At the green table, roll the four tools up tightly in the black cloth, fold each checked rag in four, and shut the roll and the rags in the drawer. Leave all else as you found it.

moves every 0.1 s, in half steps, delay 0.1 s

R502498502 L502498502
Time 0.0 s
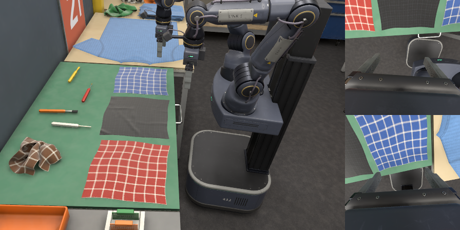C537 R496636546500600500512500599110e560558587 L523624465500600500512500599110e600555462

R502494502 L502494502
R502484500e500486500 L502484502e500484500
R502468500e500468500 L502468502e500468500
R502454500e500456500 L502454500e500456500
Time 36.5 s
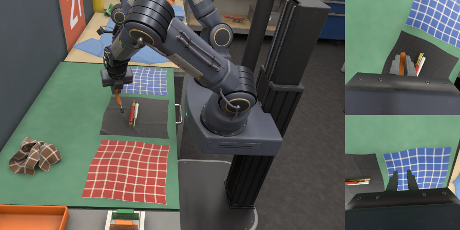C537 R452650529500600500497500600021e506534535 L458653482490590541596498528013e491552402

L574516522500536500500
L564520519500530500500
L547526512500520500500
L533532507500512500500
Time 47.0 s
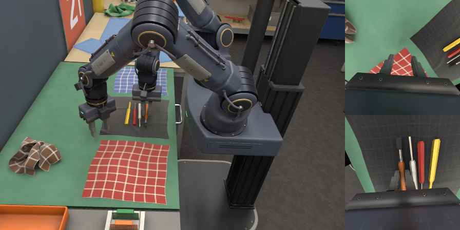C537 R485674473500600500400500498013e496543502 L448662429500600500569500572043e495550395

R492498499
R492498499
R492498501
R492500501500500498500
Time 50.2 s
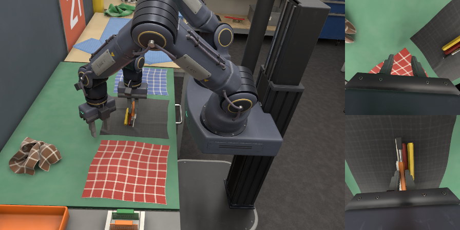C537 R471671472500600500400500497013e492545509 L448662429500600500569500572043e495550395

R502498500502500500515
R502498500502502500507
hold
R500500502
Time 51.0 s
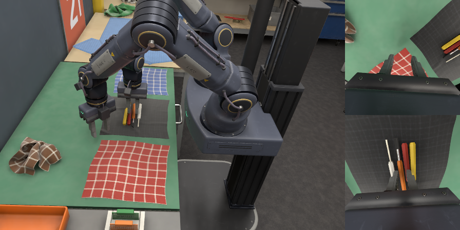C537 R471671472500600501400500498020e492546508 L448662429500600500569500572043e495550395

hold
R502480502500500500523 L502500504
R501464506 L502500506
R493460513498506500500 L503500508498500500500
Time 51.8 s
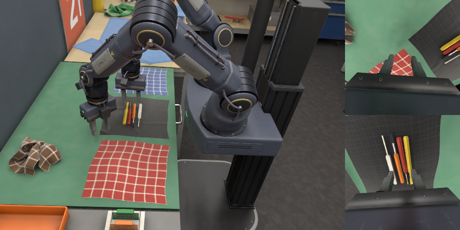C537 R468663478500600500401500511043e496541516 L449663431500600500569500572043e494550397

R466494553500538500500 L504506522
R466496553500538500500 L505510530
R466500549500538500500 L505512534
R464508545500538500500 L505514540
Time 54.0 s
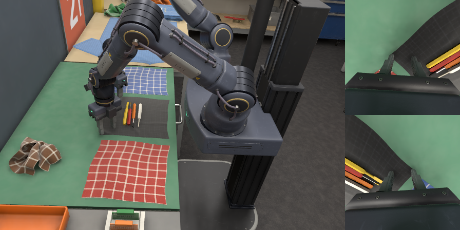C537 R450674498500600500428500569043e487550521 L450674446500600500569501572043e486556408

hold
R500504502 L502502500
hold
hold
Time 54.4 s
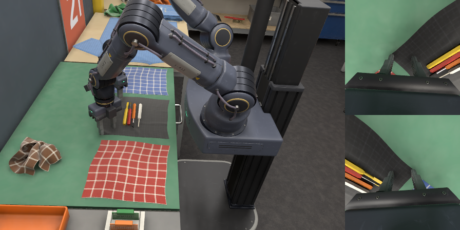C537 R450675498500600500428500569043e487550521 L450674446500600500569501572043e486556408

L500500500
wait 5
L502500500
L502502500
hold
L502502500
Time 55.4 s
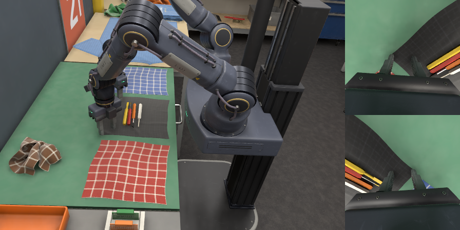C537 R450675498500600500428500569043e487550521 L450674446500600500569500572043e485557408

L502504500
hold
hold
L502502500
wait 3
R502504500500500500490 L502502502500500500490
R506504498500500500490 L506502503500500500490
R507504493500500500490 L509502507498500500490
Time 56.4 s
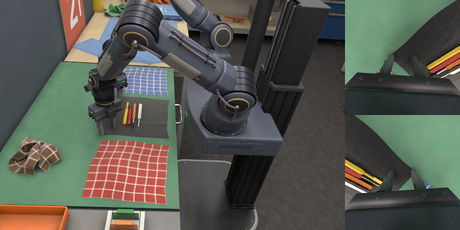C537 R450675498500600500428500569043e487550521 L450674446500600500569500572042e485557408

R511502491 L509504507498500500490
R513502491 L509504507
R508504495500500500490 L508504505
hold
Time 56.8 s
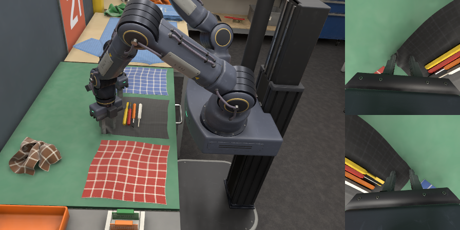C537 R451675497500600500428500569033e487550520 L451674447500600500569500572026e486556409

L502502500500500500497
hold
hold
hold
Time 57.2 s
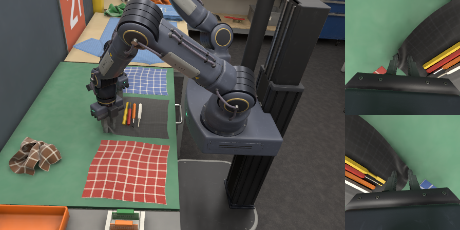C537 R451675497500600500428500569024e487550519 L452674447500600500569500572022e485556409

hold
hold
L502502498500500502505
hold
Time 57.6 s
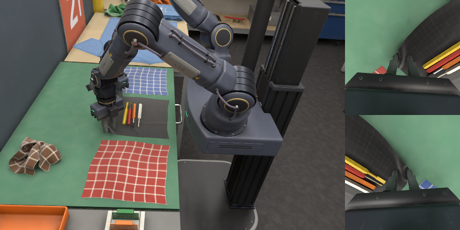C537 R451675497500600500428500569024e487550519 L452674447500600500569500572022e486556409

hold
hold
R504504500500500500490 L502502500498500500490
R506502498500500500490 L506504503498500500490
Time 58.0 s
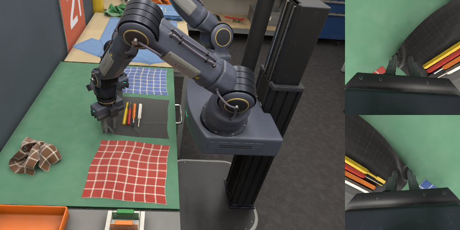C537 R451675497500600500428500569024e487550519 L451674447499600500569500572027e486556409

R508502495500500500490 L508502505500500500490
R509502493 L511504507500500500490
R509502493500500500490 L509502507
R508504495500500500493 L506502503500500500491
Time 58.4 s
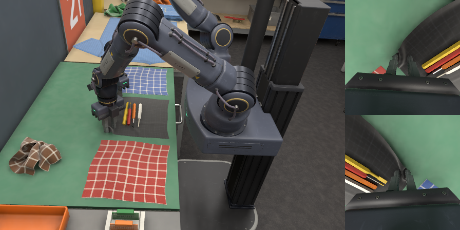C537 R452675496500600500428500569012e487549518 L453674448499600500569501572017e486556410

R508502495500500500495 L506502503500500500492
L504504500500498500495
hold
R502504500500500500495
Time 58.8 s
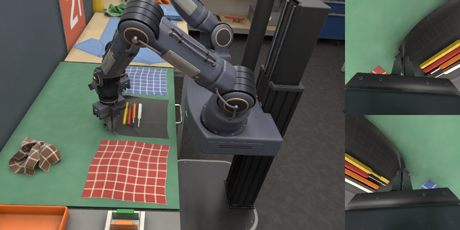C537 R453675495500600500428500569003e488549518 L453674449499600500569500572007e486556411

hold
hold
hold
hold
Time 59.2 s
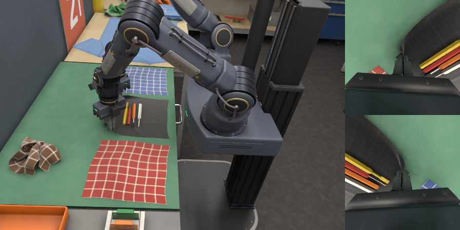C537 R453675495500600500428500569002e488549518 L453674449499600500569500572002e486556411

hold
hold
hold
hold
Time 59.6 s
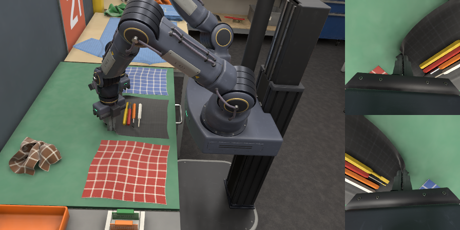C537 R453675495500600500428500569002e488549518 L453674449500600500569500572002e486556411

hold
hold
hold
hold
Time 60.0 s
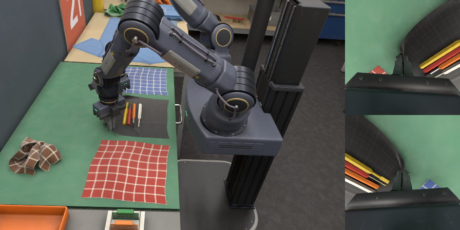C537 R453675495500600500428500569002e488549518 L453674449500600500569500572002e486556411

hold
hold
R504492500500490500500 L506494499498510500500
R506482499500480500500 L508484499498520500500
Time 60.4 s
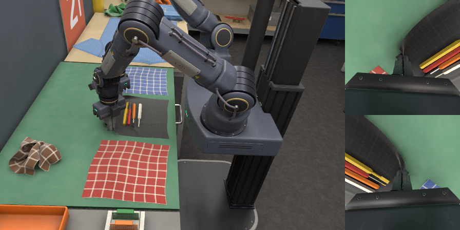C537 R453675495500600500428500569002e488549518 L453674449500600500569500572002e486555410

R508476501500472504500 L510476499498528504500
R510476501501468510500 L512476499499530510500
R512480501503468514500 L512478501497532514500
R512480501503466516500 L514482501497534514500
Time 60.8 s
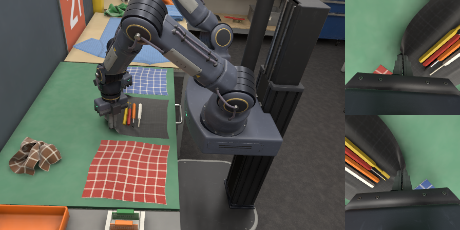C537 R454670495496600500415496553002e492545520 L455670449495600499582505557002e490551410

R514482501503466516500 L514484499495534514500
R514484501503466518500 L516484499495534516500
R518488500505468518500 L520486500493532517500
R520488500505470518500 L522488500494530519500
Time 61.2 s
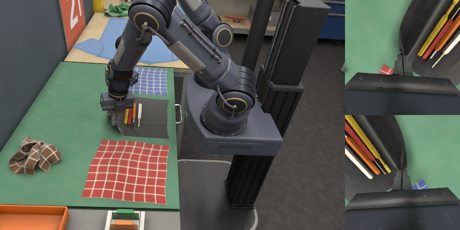C537 R457667495484599500406485531002e497540517 L458667449484599499592515536002e494545412

R524488502507470517500 L522488500492530519500
R524490502508472519500 L522488500492528519500
R524494500506476520500 L524492500492524519500
R526498500505480518500 L524496498494518519500e517484537
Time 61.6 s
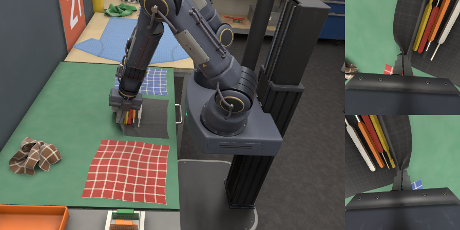C537 R461665495471596499405472511002e506535502 L462665449471596499594529515002e500539420

R526500502505486518500 L524500498493514517500
R524502502505490518500 L524504498495510516500
R522502502504492520500 L524504500496508518500
R520502502503494518500 L522502502498508518500
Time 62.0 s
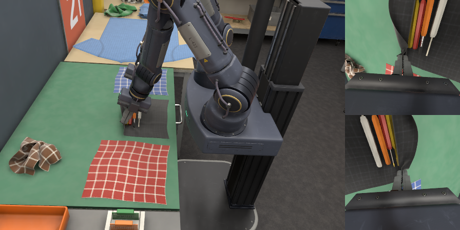C537 R466665495460592499408460501002e518541475 L467665449459591499591541505002e500539423

R512500503503496512500 L514500503497506512500
hold
R502500502500500502500
hold
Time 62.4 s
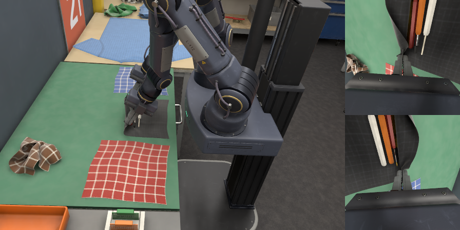C537 R468665495454589499411454498002e522546467 L469665449453588499588547501002e498540423

hold
hold
hold
hold
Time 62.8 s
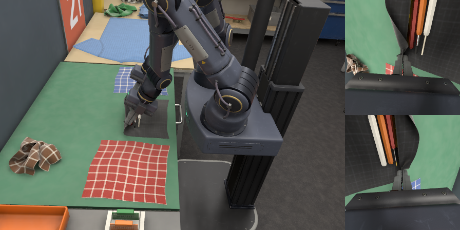C537 R468666495453588499412453498002e523546467 L469665449453588499588547501002e498540423

hold
R500498502
R496498502 L498500500 B498500500
R492498501 L492500501 B496500500
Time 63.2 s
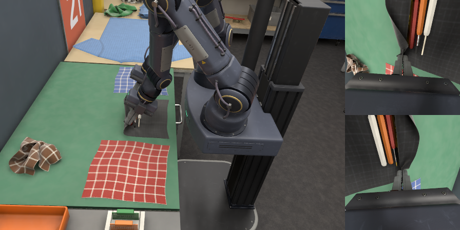C537 R468665495453589499412453498002e522546467 L469665449453588499588547501002e499540423

R488500501 L488498499 B493500500
R484500499 L484498499 B491500500
R478498500 L480498500 B489500500
R476498500 L476498500 B487500500
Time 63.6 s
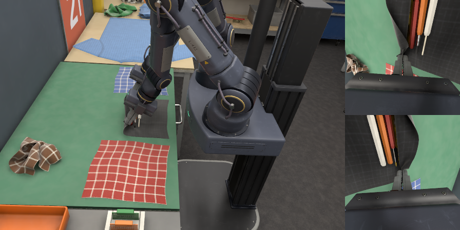C537 R468666495454589499411454498002e523545469 L469666449453588499588547501002e502541423

R472498502 L472500498 B485500500
R472498500 L470498499 B484500500
R470498501 L470498499e499502506 B485500500
R468500501 L468500499e499502510 B484500500
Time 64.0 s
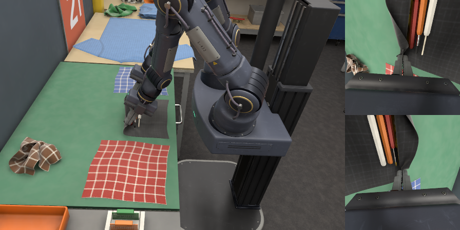C537 R468665495454589499412453498002e525545473 L469665449453588499588547501002e508541423

R468500501 L468500499 B483500500
R472498500 L472498500 B484500500
R470498501 L472498500 B485500500
R472498500 L472498500 B485500500
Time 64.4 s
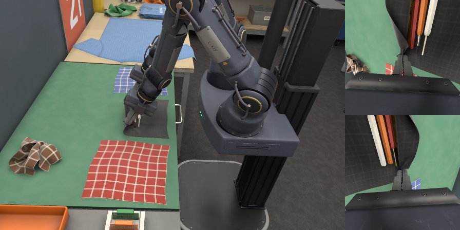C537 R468666495454589499411454498002e527544478 L469666449453588499588547501002e514542425

R476498500 L476498500 B487500500
R480498500 L480498498 B489500500
R484500501 L484498497 B491500500
R488498499 L488498499 B493500500
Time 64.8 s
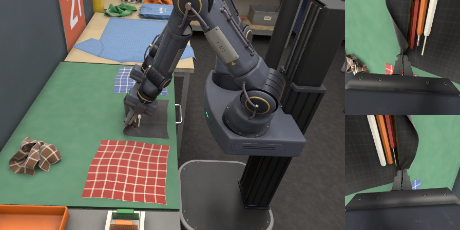C537 R468666495454589499412453498002e528544482 L469666449453588499588547501002e518542426

R494498501 L494498501 B495500500
R496498502
L500500500
hold
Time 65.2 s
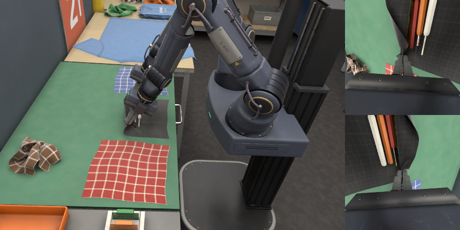C537 R468666495453589499412453498002e529544483 L469665449453588499588547501002e519542426

R502498500
hold
hold
hold
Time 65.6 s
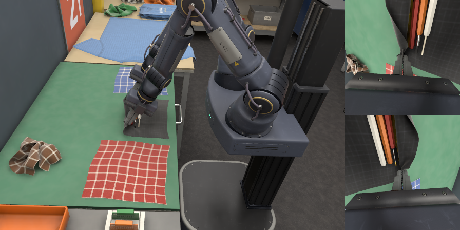C537 R468665495453589499412453498002e529544483 L469666449453588499588547501002e519542426

hold
R502498500490494501500 L502500500510506501500
R502498500480490500500 L502500502520510500500
R504500502476488500500 L504498500524512500500
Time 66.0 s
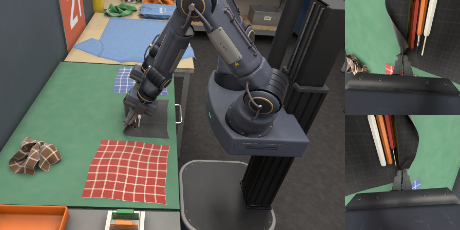C537 R468665495453588494412453498002e527543487 L469666449453588503588547501002e518543420

R504500502476488500500 L504498502524512500500
R504498502476486500500 L504498502526514500500
R504498502476486500500 L502498502526514502500
R504498502474488500500 L504498502526514502500
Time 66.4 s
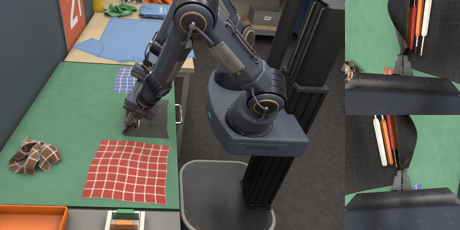C537 R468665495455586475412453498002e521543498 L469666450454586523588547502002e517548401

R504498500474488500500 L506498499524512502500e505550393
R506498501476486502500 L506498499524514502500
R508500501476486504500 L506500501525514506500e515570390
R508500501479488508500 L508500501523514508500e519584392
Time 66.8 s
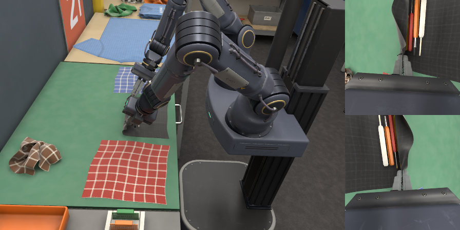C537 R469665495457579456412452498002e515545509 L470666449456580541588548501002e518559379

R510502501479488510500 L510502501521512512500
R512502501479486512500 L512502501521512512500
R510502501479488510500 L510502501521512512500
R506500501487492507500 L506500499515508509500e528564447
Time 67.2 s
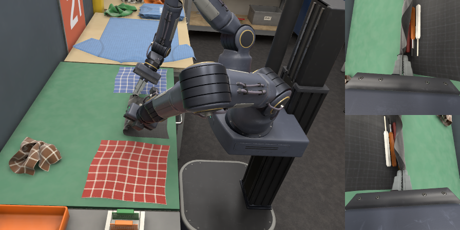C537 R471666496457569442416446498002e509550516 L472666450455569557584554501002e524576361

R504500502
hold
hold
hold
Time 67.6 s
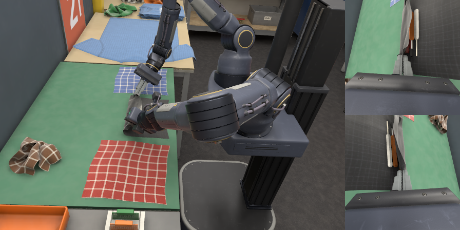C537 R472666496457565438417444498002e508552517 L472666449454565561583556502002e526581358

R504502502498500504500 L506502501498500504500
R506506501499500508500 L508504501499500508500e508534481
R508506501499500510500 L508506501499500510500e512546477
R508506499499500510500 L508504501501500510500e514550479
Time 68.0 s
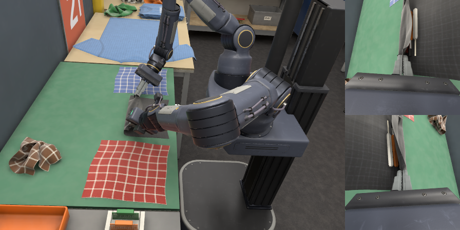C537 R472667496454563437420440499002e507553518 L473667450452563560580560502002e528586355

R508506499499500510500 L510506503499500510500e514546479
R508506501501500510500 L508504501499500510500e516544479
R504502502501500506500 Le509528489
R502500502
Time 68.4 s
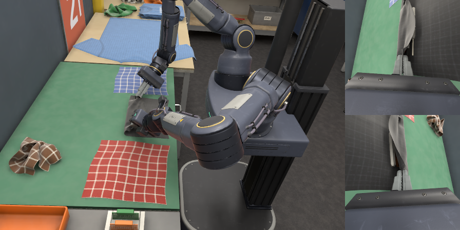C537 R473668496451560437423436499002e505556518 L474668450448561560577564501002e530594351

hold
R502500502
hold
hold
R502498500500500500514 L502500502500500500514
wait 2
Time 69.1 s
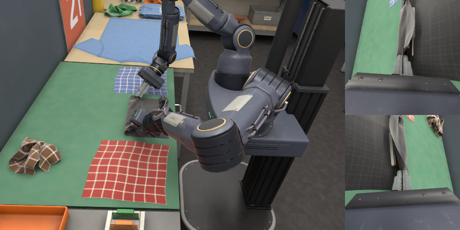C537 R473668496451560437423436499002e505556518 L475668450448561560577564501002e530594351

L502498500
hold
hold
hold
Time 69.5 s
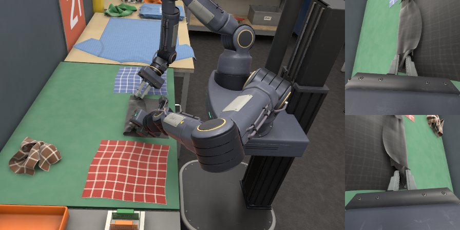C537 R473668496451560437423436499016e505556518 L475668450448561560577564501016e530594351

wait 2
Le504508496
Le509522491
Le515534487
Le517540487
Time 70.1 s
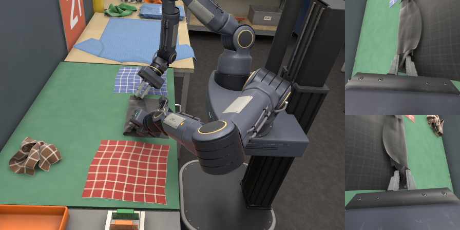C537 R473668496451560437423436499016e505556518 L475668450448561560577564501016e532598350

Le517544489
R506494505 L506494496e519526486
R513486515e502496504 L513486487e521498488
R518480523e511486511 L519480482e527482486
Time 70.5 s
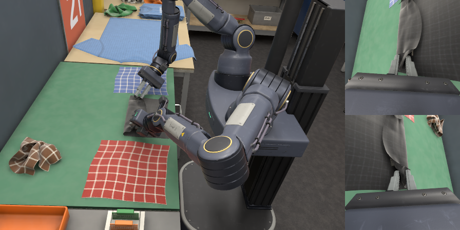C537 R474668496451560437423436499016e505555518 L475668449448561560577564501016e536603347

R518478523 L520476480e527474488
R520480520 L521478482498500500500e523470490
R521480516504498498500 L521480484496502498500e514454497
R525484512511496493500 L525486490489504493500e495426510
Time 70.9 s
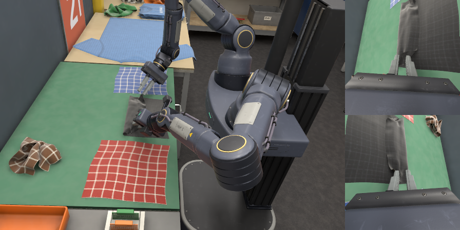C537 R478664500451560437423436499016e508551521 L479663445448561560577564501016e541596345

R529490508521492486500 L529490492479508486500e471382539
R531494505529490484500 L532492495472510480500
R533494505533490481500 L532494495470510480500
R534494503533490481500 L534494495468510481500
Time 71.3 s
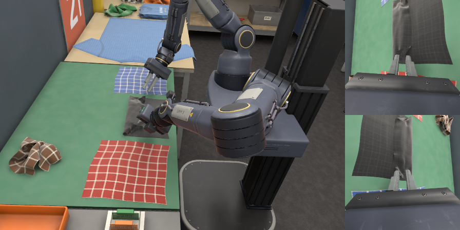C537 R483662502461574446418445484016e518541515 L485662443459575552583555487016e535570356

R532494503531492483500 L534494495468510481500
R532496501531490483500 L530494495470510482500
R534500501531486483500 L530498499470512482500e484438578
R532504495529482486500 L532506503472516482500e480476548
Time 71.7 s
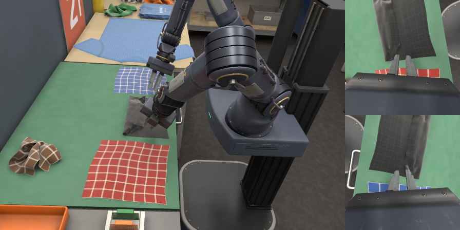C537 R490661502474588461414461468016e527535508 L491661442472588537587540471016e531550375

R530510494527480488500 L531510507473522484500
R527514492527476490500 L531514509475524486500
R527516492527476490500 L529514510475524488500
R529514490527474488500 L527514510475524488500
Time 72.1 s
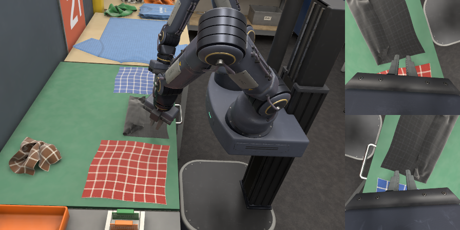C537 R495663501486596477417476449016e532536495 L497663443486596523585524452016e525550381

R529514492525476488500 L527514510475524488500
R527514492525476490500 L527514510475524488500
R527514492525476490500 L527512510473524488500
R522510494519482492500 L521510508479520492500
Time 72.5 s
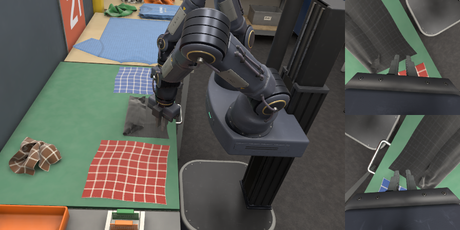C537 R501666499497600493427493432016e537541478 L502666445497600507576507436016e518553389

R512504499510490495500 L510504505490510495500
hold
R502500500
R502500500500500500516 L502500500500500500516
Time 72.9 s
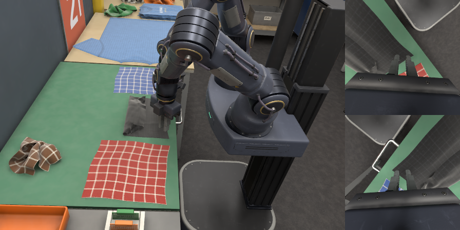C537 R503667498500600500431500428016e539543474 L503667446500600500572500430016e516554392

R502504502 L502504500
R502512504 L504512498
R504520506 L506520496
R504522506 L505522494
